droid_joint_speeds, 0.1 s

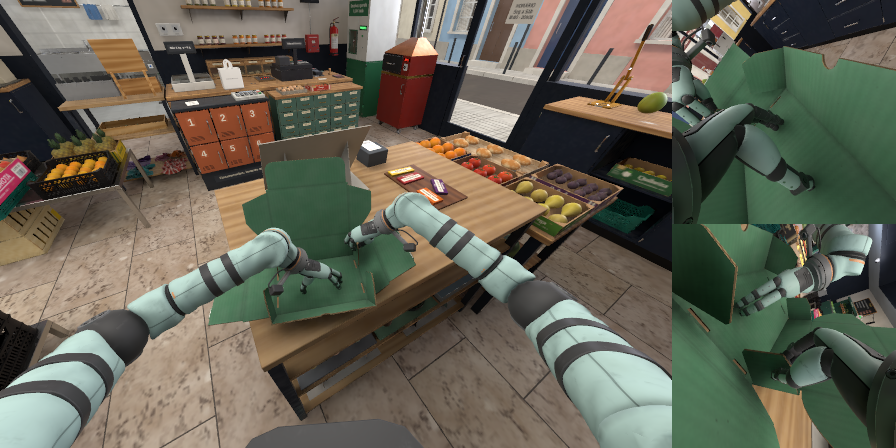R joints 53 37 -38 81 104 -74 -45, 559 -94 928, 32 9 -94, -9 99 7, 0, tips 12 35 104, 19 45 105, 4 46 104. L joints 52 32 -51 91 94 -72 -10, 461 13 873, 1 -2 -100, -12 99 -2, 81, tips 13 6 103, 18 -89 104, 3 -90 105. Torso joints 282. Base. Camera 124 -6 1417, 74 -5 -67, -6 -100 0

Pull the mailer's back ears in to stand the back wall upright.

[-0.15, 0.08, -0.01, 0.22, -0.08, 0.07, 0.06, 1.00, 0.014, -0.005, 0.002, -0.001, -0.014, -0.006, 0.000, 0.000, 0.000, 0.00, 0.00, 0.00, 0.00, 0.00, 0.00, 0.00, 0.16, 0.000, 0.000, 0.000, 0.000, 0.000, 0.000, 0.000, 0.000, 0.000, 0.000, 0.000, 0.000, 0.00]
